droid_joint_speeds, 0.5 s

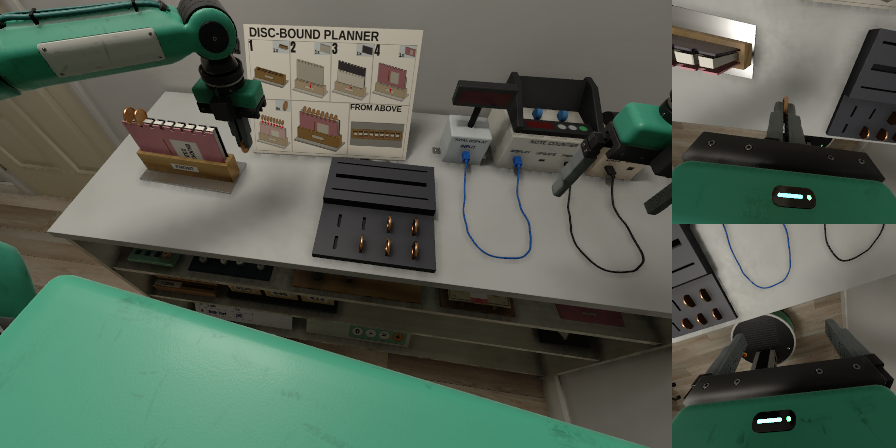R joints 100 58 -83 119 -78 101 -118, 486 -271 1012, 0 0 -100, 0 -100 0, 110. L joints 103 61 -102 110 96 -87 53, 543 331 929, 0 0 -100, 9 -100 0, 4. Torso joints 546. Base. Camera 124 20 1327, 55 16 -82, 27 -96 0

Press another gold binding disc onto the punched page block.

[0.00, 0.00, 0.00, 0.00, 0.00, 0.00, 0.00, 0.00, 0.10, 0.27, 0.02, -0.30, 0.01, -0.18, -0.58, 1.00, 0.000, 0.000, 0.000, 0.000]
